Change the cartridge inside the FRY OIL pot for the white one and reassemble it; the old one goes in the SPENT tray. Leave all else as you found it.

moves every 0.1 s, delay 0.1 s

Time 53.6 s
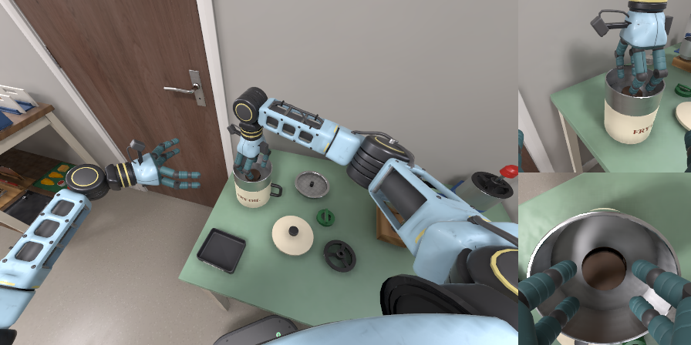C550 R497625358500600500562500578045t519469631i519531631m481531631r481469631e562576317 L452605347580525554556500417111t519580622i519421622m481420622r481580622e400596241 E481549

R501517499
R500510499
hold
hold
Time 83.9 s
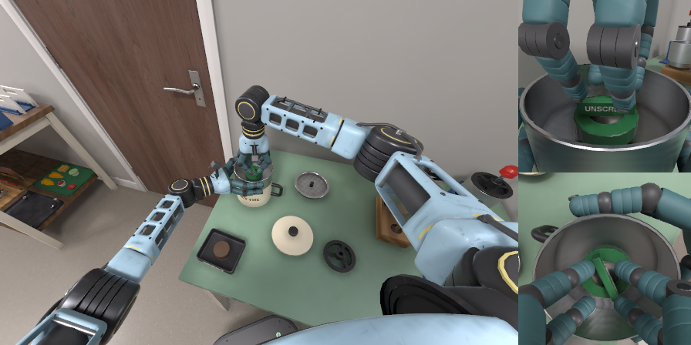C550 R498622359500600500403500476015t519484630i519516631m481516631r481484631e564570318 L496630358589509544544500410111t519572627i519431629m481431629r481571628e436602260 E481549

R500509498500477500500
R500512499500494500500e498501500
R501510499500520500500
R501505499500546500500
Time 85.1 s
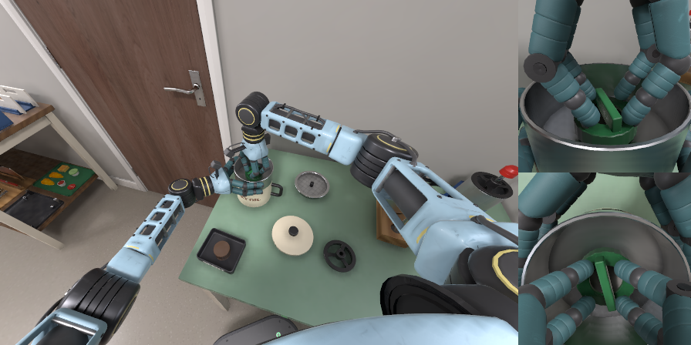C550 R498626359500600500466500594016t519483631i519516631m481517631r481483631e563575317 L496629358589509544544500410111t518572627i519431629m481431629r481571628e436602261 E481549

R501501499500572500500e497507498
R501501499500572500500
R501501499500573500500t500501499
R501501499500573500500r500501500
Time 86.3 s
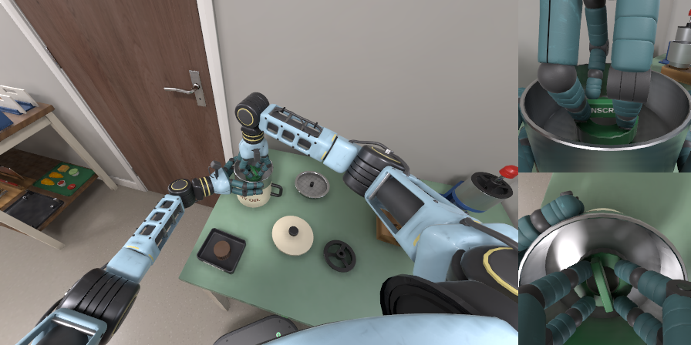C550 R498626359500600500597500523017t518483631i519516631m481516631r481484631e561580316 L496630358589509544544500410111t518572627i519431629m481431629r481571628e437602261 E481549

Rt501502499m500501500
R501498500500496500500
R501493500500488500500
R501489499500481500500
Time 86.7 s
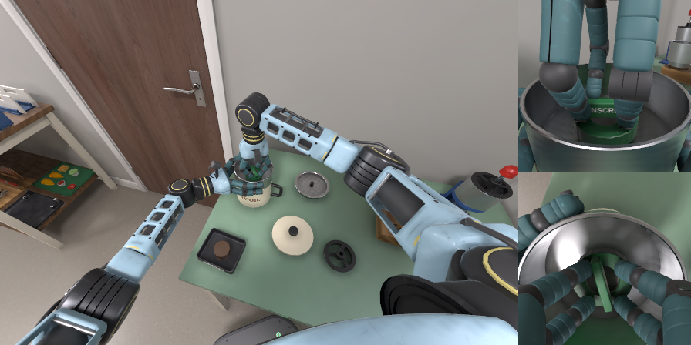C550 R498626359500600500596500527016t519483631i519516631m481517631r481484631e562580315 L496629358589509544544500410111t518572627i519431629m481431629r481571628e436602261 E481549

R500487498500477500500
R500490498500468500500t500501500
R500494498500453500500t500499501
R500497499500439500500 Lt500488504r500460508
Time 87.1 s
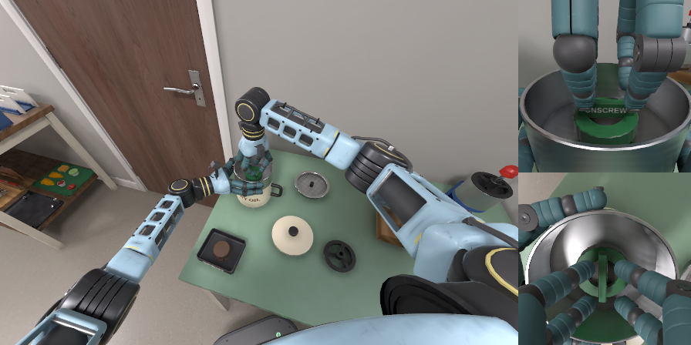C550 R498622359500600500581500559015t519485631i519516631m481517631r481484631e562577316 L495629358589509544544500410111t518572627i519431629m481431629r481571628e436602260 E481549

R500498499500431500500
R500499499500429500500e501490503
R500499499500428500500
R501499499500428500500
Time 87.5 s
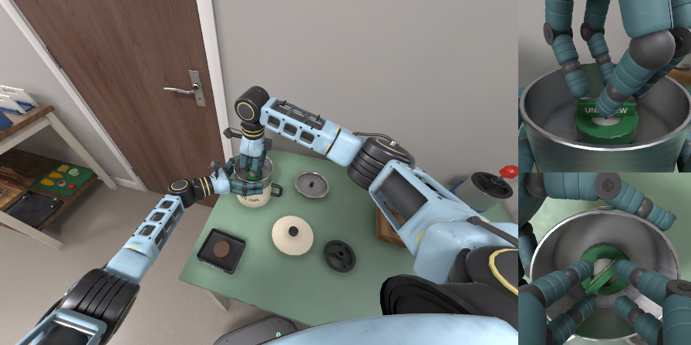C550 R498622359500600500513500599016t519483631i519516631m481517631r481484631e563575317 L495630358589509544544500410111t518572627i519431629m481431629r481571628e436602260 E481549

R501500498500428500500
R500499499500429500500
R500499498500429500500
R500499499500429500500e500490503
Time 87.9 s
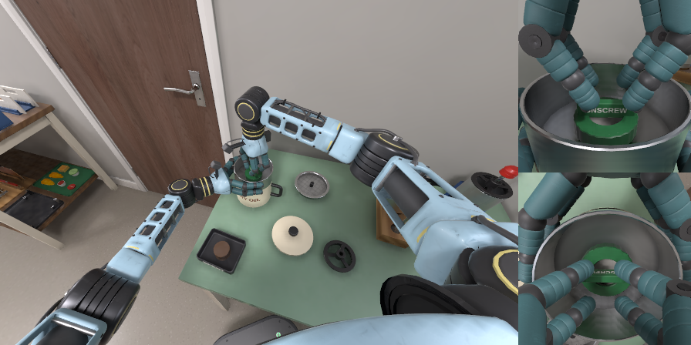C550 R498622359500600500435500576016t519483631i519516631m481517631r481484631e563573318 L495630358589509544544500410111t518572627i519431629m481431629r481571628e436602260 E481549

R500499499500428500500
R500499499500428500500
R501499499500428500500
R501501498500436500500
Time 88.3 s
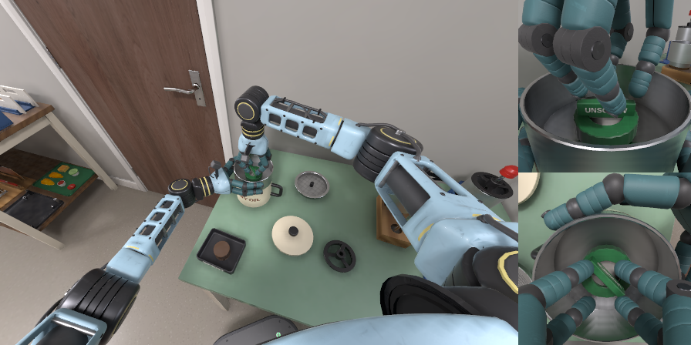C550 R498622359500600500401500513016t519483631i519516631m481517631r481484631e564570318 L496629358589509544544500410111t518572627i519431629m481431629r481571628e436602260 E481549

R500504498500451500500
R499508498500469500500
R499511498500484500500
R500511498
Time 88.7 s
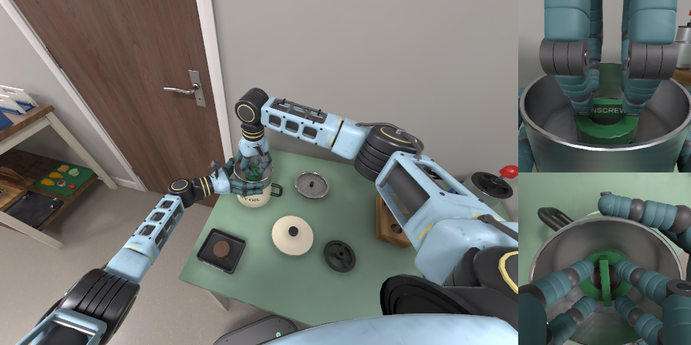C550 R498624358500600500408500460016t519483631i519516631m481517631r481484631e564570318 L496630358589509544544500410111t518572627i519431629m481431629r481571628e436602260 E481549

hold
R501503499
hold
hold
R500501499500524500500t500505500i500496501m500495500r500505500
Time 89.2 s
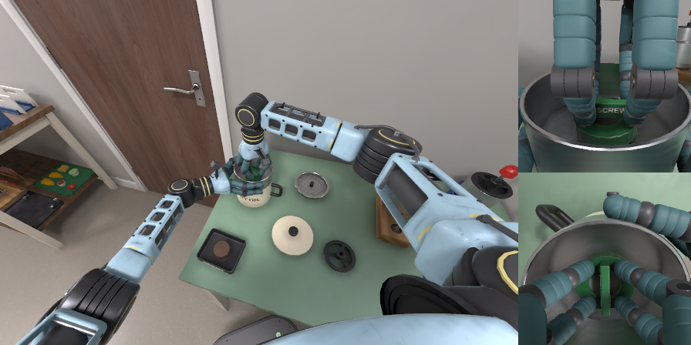C550 R498626358500600500410500457016t519484631i519516631m481517631r481484631e564571318 L495630358589509544544500410111t518572627i519431629m481431629r481571628e436602261 E481549

R500501499500547500500
R500501499500566500500t500505500i500496500m500495500r500505500e497504499
R500501499500571500500t500506500i500495500m500495500r500505500
R501501499500573500500t500505500i500495500m500500499r500505500
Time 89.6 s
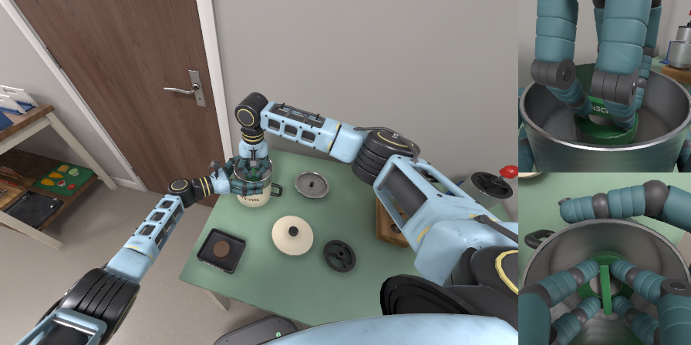C550 R498626358500600500401500516007t519489631i519512631m481513631r481489631e563572318 L495630358589509544544500410111t518572627i519431629m481431629r481571628e437602261 E481549

R501501499500573500500i500497500r500505500
R502501499500573500500t500500499i500500499r500505500
R501502499500573500500t500508497i500489495m500487496r500509496e498506498
R501501499500573500500t500515493i500478489m500476490r500518490
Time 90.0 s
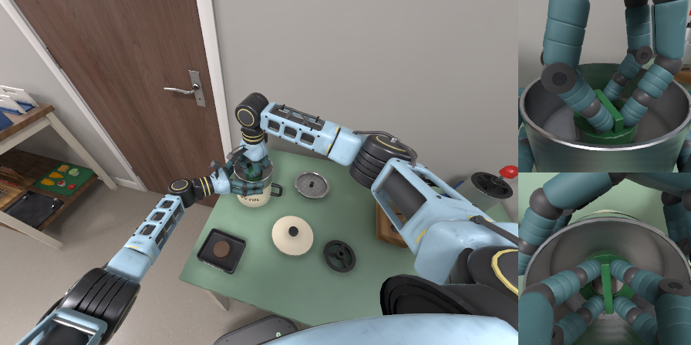C550 R498626358500600500446500584005t519490631i519511631m481515631r481494631e563575317 L496630358589509544544500410111t518572627i519431629m481431629r481571628e437602261 E481549

R501501499500574500500t500520489i500471483m500468483r500524484
R502501499500574500500i500471483
R502501499500573500500m500471484r500525484
R502501499500573500500e497507498
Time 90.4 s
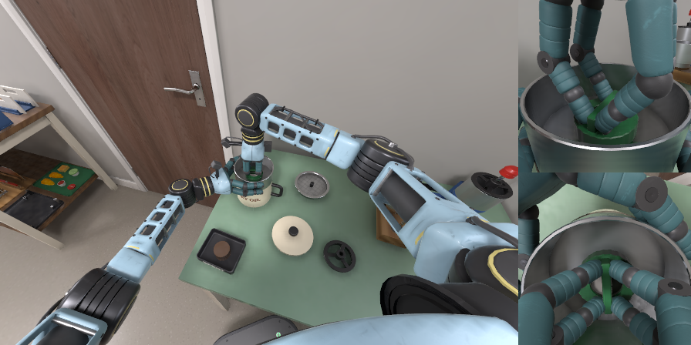C550 R498627358499600500527500596002t519492631i519510631m481512631r481494631e562577316 L496630358589509544544500410111t518572627i519431629m481431629r481571628e437602261 E481549

R502501499500572499500m500472485
R502501499500565499500 Lt500489504r500459507
R502500498500555500500
R502500498500546500500
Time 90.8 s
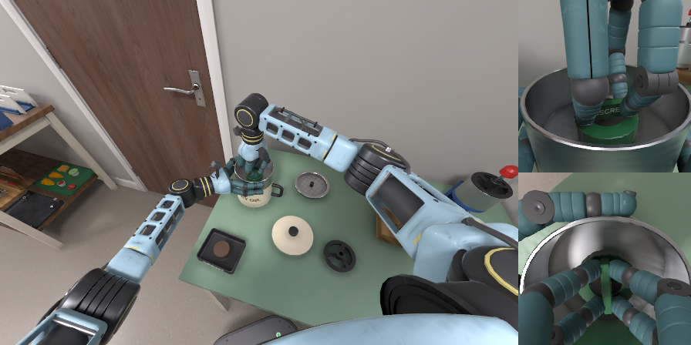C550 R498626359500600500585500552001t519491631i519509631m481512631r481494631e561579315 L496630358589509544544500410111t518572626i519432629m481432629r481571628e437602261 E481549

R502500498500539500500i500473484m500472484
R501500498500532500500
R501500497500527500500t500520490i500475486r500523485 Li500533506m500529505
R500501497500522500500 Li500531506m500527506r500458508
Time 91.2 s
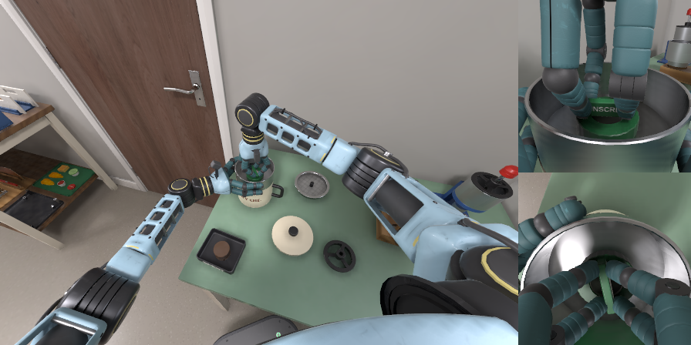C550 R498626359500600500599500516002t518489631i519507630m481515631r481496630e561581315 L495630357590509543543500410111t518572626i519434630m481435631r481571628e436601261 E481549

R499501497500517500500i500477486r500520486
R499501498500512500500m500468483r500519488
Lt501488505i500528505m500524505
Rr500516490
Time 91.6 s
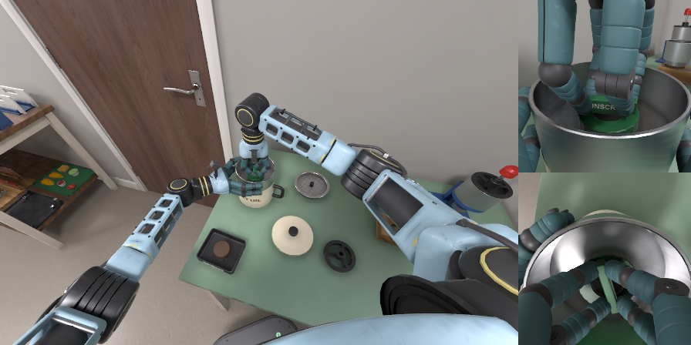C550 R499626359501600500600499504002t517489631i519507630m481517632r481499629e560582314 L495630357590509542542500409111t518572626i519436631m481436631r481571628e436601261 E481549

hold
R499501497
hold
Rt501520490i500480488m500469484r500514491 Li500524505m500521504r500461508
Rt501509497i500490496m500485495r500506497 Lt500495502i500511503m500509503r500483506
R499500497t500499500i500501500m500501500r500499500 Lt500501500i500499500m500499500r500501500
Rt500497500i500503500m500502500r500497500 Lt500503498i500497499m500497499r500503498
